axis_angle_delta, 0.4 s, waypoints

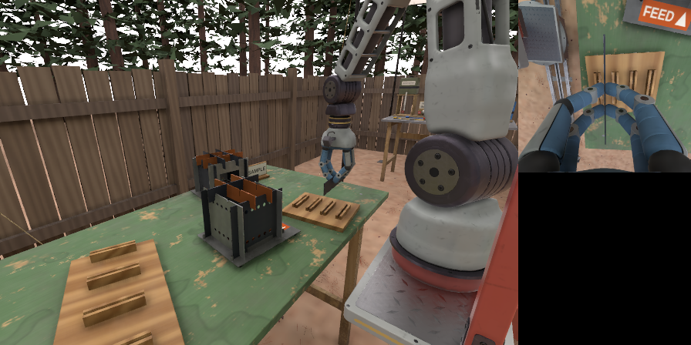R 576 -152 149, -1 -1 -100, 100 7 -1, 0, tips 19 -5 146, 18 6 146, -18 6 146, -18 -6 145. Camera 274 558 414, 62 -72 -32, -76 -65 -2

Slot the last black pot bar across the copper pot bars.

position: 6.2 13.4 7.4; rotation: 0.04 -0.11 -0.99 6.0; thumb: 0.0 2.6 -1.6; index: 0.0 -3.7 -2.7; middle: 0.0 -3.4 -2.4; ring: 0.0 3.4 -2.4
